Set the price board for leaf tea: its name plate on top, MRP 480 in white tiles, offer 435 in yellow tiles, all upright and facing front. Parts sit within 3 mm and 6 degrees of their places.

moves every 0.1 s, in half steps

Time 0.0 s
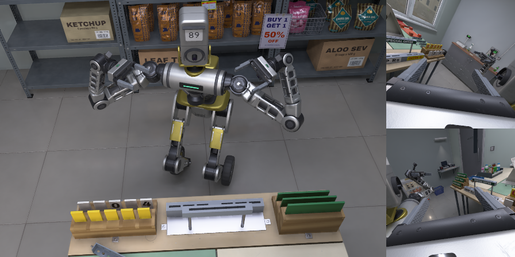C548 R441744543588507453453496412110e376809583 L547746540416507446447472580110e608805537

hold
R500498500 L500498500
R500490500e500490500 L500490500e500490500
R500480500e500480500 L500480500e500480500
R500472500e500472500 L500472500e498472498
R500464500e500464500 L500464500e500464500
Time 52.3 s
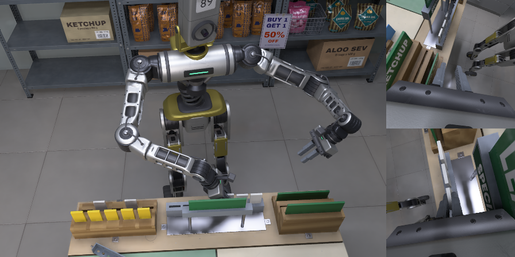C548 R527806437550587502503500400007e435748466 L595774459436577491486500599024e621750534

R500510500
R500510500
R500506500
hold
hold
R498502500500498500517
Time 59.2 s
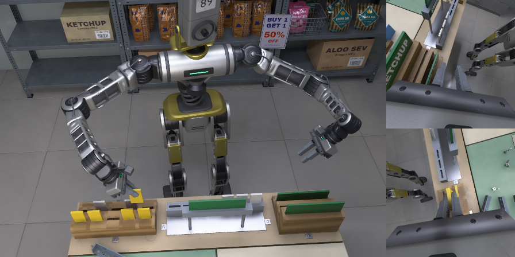C548 R446776424550587502504500400007e387733487 L595774459436577491486500599024e621750534

R598528521
R599526519
R599528519
R599528519
R598528521
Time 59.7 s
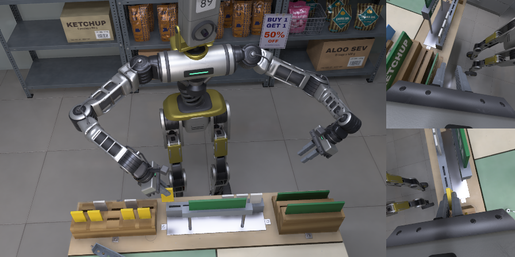C548 R474784429550587502504500400007e396736480 L595774459436577491486500599024e621750533

R596530521
R595532519
R587534518
R575538515e549510474
R555538511e538512483
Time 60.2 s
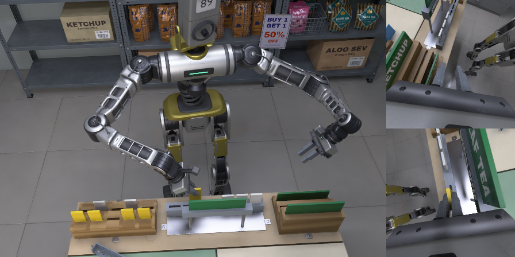C548 R498793435550587502504500400007e410741471 L595774459436577491486500599024e621750533

R535534507
R518532504
R506528501
R500516500
R500504500
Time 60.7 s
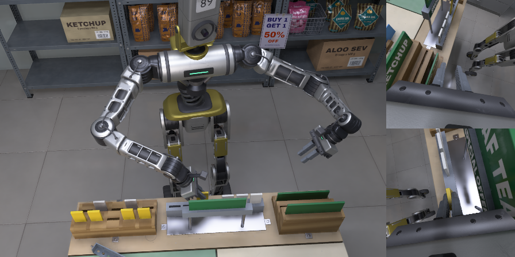C548 R503801436550587502504500400007e414744470 L595774459436577491486500599024e621750534

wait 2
R500500500
R500502500
R500504500
R500508500
R500510500
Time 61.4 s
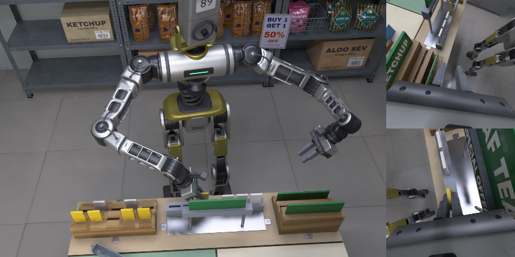C548 R503802436550587502504500400007e414745471 L595774459436577491486500599024e621750534

R500510500
R500510500
R500512500500500502500
R500510500
R500510500
